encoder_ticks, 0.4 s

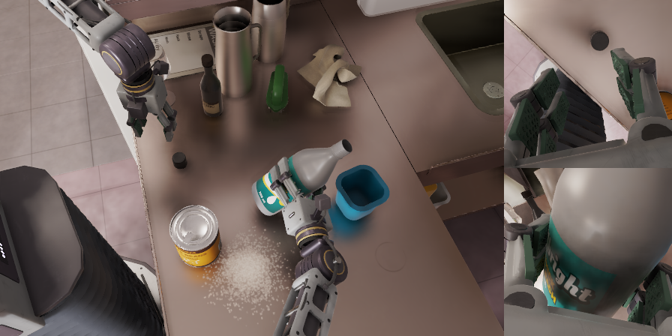R joints 93 54 -118 91 26 35 -89, 669 -124 146, 37 92 -14, 72 -38 -58, 76. L joints 125 44 -119 122 108 -74 119, 450 127 173, 1 0 -100, 76 -64 1, 60. Torso joints 374. Camera 364 -458 930, 25 43 -86, 87 -50 0
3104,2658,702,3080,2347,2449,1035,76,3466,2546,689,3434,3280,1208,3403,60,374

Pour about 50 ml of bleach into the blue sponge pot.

3118,2634,661,3050,2397,2508,1188,67,3471,2546,694,3435,3290,1197,3404,60,374
